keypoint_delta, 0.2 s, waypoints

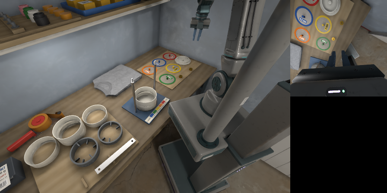R 332 397 906, 0 100 -1, 98 0 -22, 18. Base. Camera 736, -2 73 69, 100 3 0

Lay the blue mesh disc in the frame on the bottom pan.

R501500500499500499499500499 B514500545
